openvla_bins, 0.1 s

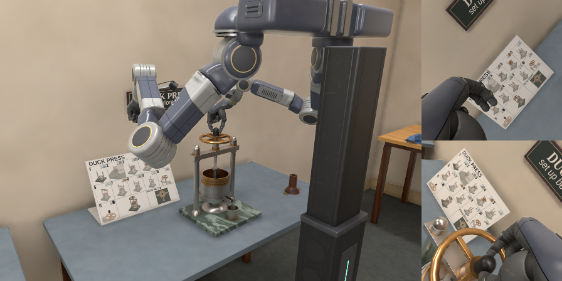R 23 -48 1379, -2 96 27, -91 -13 39, 11, tips 15 28 124, 16 64 126, 7 45 62, -10 43 56, -22 42 51. L -239 -37 1148, -2 96 29, 36 28 -89, 54, tips 15 -12 124, 24 -82 125, 6 -81 125, -10 -40 66, -21 -39 59. Base. Camera 740, 2 -96 -28

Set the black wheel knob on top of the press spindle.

128 128 128 128 165 138 0 128 128 128 128 128 128 128 128 128 128 128 128 128 128 128 128 128 128 128 128 128 144 128 128 128 128 128 128 128 128 128 128 128 128 128 128 128 128 128 128
